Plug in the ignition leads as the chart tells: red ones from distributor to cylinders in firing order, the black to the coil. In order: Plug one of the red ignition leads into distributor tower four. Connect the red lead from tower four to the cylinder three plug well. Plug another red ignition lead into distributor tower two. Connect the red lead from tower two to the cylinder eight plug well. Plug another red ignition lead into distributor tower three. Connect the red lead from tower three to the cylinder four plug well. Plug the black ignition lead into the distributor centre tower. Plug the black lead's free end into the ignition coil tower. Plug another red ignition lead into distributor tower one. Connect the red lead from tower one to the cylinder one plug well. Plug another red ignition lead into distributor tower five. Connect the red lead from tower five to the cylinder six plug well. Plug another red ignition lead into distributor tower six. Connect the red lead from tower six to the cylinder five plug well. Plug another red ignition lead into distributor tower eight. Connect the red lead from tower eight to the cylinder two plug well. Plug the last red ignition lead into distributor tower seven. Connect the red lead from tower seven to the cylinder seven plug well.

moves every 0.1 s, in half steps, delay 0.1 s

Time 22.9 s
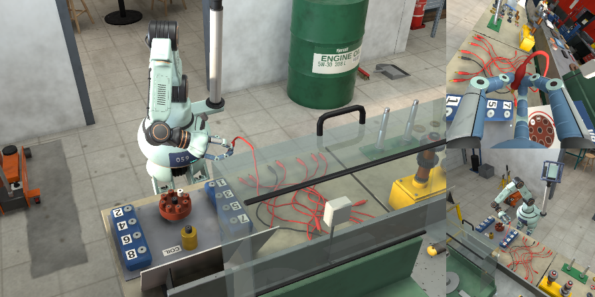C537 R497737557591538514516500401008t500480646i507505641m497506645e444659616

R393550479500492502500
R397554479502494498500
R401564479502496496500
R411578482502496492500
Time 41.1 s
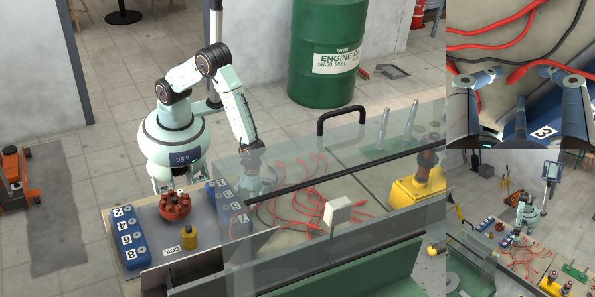C537 R520814577500600500415500447069t500458647i537521647m463522647e487678610

hold
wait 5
R500498500
hold
hold
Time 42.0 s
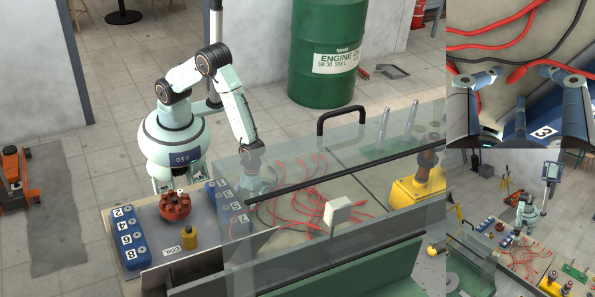C537 R520814577500600500415500447070t500457647i537521647m463522647e487678610

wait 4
R500498500
hold
hold
R500492500
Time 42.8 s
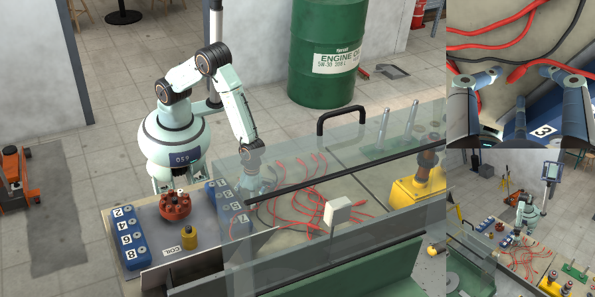C537 R520814577500600500415500447070t500457647i537521647m463522647e487678610

R500478500
R498460504500506500500
R498442510502512500500
R501438518502520500500
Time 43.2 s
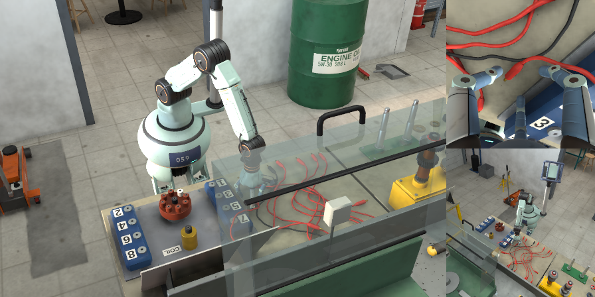C537 R520809577500600499415500448070t500457647i537521647m463522647e485675612

R501444524500528500500
R499452524500530502500
R499460522500528502500
R501468518500524500500
